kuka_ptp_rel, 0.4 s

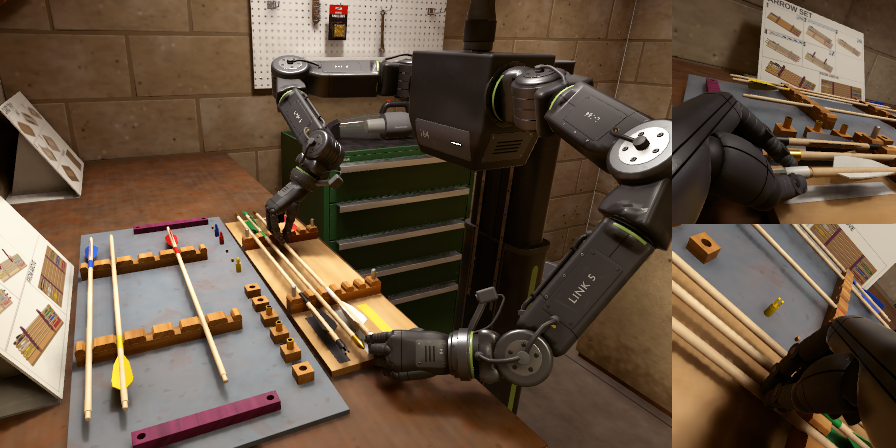R joints 93 24 -116 114 42 -71 105, 481 -34 48, 1 0 -100, 100 1 1, 0, tips 13 38 105, 20 45 105, 5 38 103, -8 35 52, -18 34 46. L joints 72 75 -122 80 41 49 93, 477 355 37, 16 -88 -44, -96 -5 -26, 0, tips 13 -30 105, 13 -48 106, 5 -37 55, -8 -36 49, -18 -35 44. Torso joints 785. Base. Camera 782 861 445, -40 -84 -36, -91 42 1

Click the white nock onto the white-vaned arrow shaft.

L: GRIP(2.7)
L: SET_thumb({thumb_x -0.9, thumb_y 10.9, thumb_z 2.4})
L: SET_index({index_x -1.4, index_y -10.1, index_z 2.8})
L: SET_middle({middle_x 0.0, middle_y -0.1, middle_z 1.3})
L: SET_ring({ring_x -0.1, ring_y 1.3, ring_z 1.4})
L: SET_little({little_x -0.3, little_y 0.1, little_z 1.4})
